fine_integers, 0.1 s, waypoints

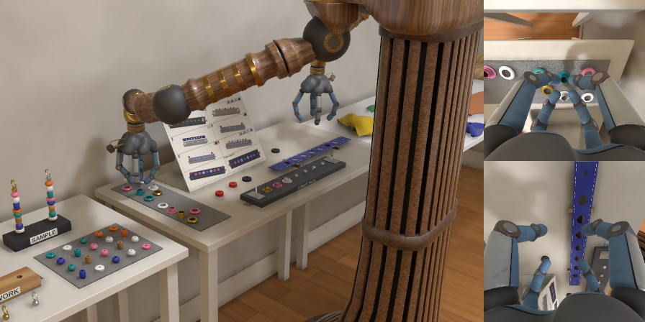R 494 -451 139, 0 0 -100, -62 79 0, 96, tips 0 -58 179, 58 0 178, 0 58 178, -58 0 178. L 740 323 59, 0 0 -100, 78 62 0, 30, tips 0 25 179, 25 0 179, 0 -25 179, -25 0 179. Base. Camera -725 1727 942, 55 -75 -38, -81 -59 1
49419,-45074,13870,10272,-29663,-35,9627,0,-5780,17870,5815,1,17846,9,5807,17847,-5811,3,17846,74038,32289,5892,13634,28263,3,2999,0,2478,17859,2495,14,17902,12,-2481,17884,-2523,29,17895,0,0,0

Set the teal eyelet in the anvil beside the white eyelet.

49451,-45136,13824,10354,-29626,-21,9513,0,-5684,17869,5815,1,17842,4,5817,17842,-5819,3,17842,73859,32264,2949,13627,28296,-60,3009,0,2485,17859,2444,13,17867,11,-2460,17878,-2469,34,17863,11,-8,-4
